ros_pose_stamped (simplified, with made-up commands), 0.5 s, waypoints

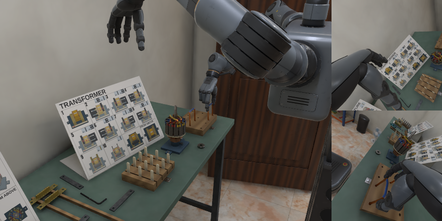R 449 -297 97, -6 0 -100, 16 99 -1, 39, tips 17 9 124, 27 85 126, 6 44 71, -13 40 63. L 499 289 516, 0 0 -100, -87 50 0, 96, tips 17 13 122, 29 -106 123, 6 -107 125, -18 -107 121. Base. Camera 16 1016 704, 41 -81 -42, -89 -46 0
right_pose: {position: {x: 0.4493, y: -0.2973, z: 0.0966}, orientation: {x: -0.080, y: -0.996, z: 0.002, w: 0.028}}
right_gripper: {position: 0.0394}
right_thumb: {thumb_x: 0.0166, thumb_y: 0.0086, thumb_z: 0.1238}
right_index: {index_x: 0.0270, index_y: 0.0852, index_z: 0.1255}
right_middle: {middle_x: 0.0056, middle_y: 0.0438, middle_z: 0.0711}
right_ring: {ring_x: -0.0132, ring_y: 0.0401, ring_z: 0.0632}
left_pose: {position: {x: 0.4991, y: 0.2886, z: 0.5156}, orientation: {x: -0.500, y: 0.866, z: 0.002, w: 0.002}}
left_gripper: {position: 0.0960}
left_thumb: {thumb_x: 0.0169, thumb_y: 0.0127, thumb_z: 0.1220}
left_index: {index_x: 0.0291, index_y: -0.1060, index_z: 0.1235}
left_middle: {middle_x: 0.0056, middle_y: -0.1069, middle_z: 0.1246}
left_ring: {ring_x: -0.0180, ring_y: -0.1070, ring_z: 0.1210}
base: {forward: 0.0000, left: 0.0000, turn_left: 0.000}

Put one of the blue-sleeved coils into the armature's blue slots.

right_pose: {position: {x: 0.4516, y: -0.2970, z: 0.1264}, orientation: {x: -0.080, y: -0.996, z: 0.003, w: 0.028}}
right_gripper: {position: 0.0243}
right_thumb: {thumb_x: 0.0169, thumb_y: 0.0132, thumb_z: 0.1239}
right_index: {index_x: 0.0270, index_y: 0.0804, index_z: 0.1255}
right_middle: {middle_x: 0.0056, middle_y: 0.0439, middle_z: 0.0651}
right_ring: {ring_x: -0.0132, ring_y: 0.0412, ring_z: 0.0582}
left_pose: {position: {x: 0.4992, y: 0.2888, z: 0.5155}, orientation: {x: -0.500, y: 0.866, z: 0.002, w: 0.001}}
